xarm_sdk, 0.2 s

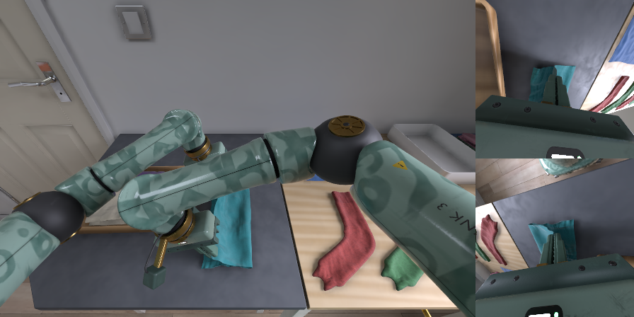R 372 60 62, 2 -37 -93, -1 93 -37, 2. L 583 49 61, 3 -38 -92, -1 -92 38, 2. Base. Head 0 42. Camera 193 0 499, 74 0 -67, 0 -100 0
right.set_servo_cartesian([371.5, 59.6, 61.6, -158.4, 0.8, -179.2])
right.set_gripper_position(12)
left.set_servo_cartesian([583.1, 48.8, 60.8, 157.6, -1.7, 0.2])
left.set_gripper_position(13)
base.move(0.0, 0.0, 0.0)
head.move(-0.1, 42.0)

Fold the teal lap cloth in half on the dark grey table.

right.set_servo_cartesian([371.2, 62.5, 59.0, -157.7, 0.3, -179.2])
right.set_gripper_position(1)
left.set_servo_cartesian([582.2, 51.6, 58.0, 156.9, -1.7, 0.2])
left.set_gripper_position(1)
base.move(0.0, 0.1, 0.0)
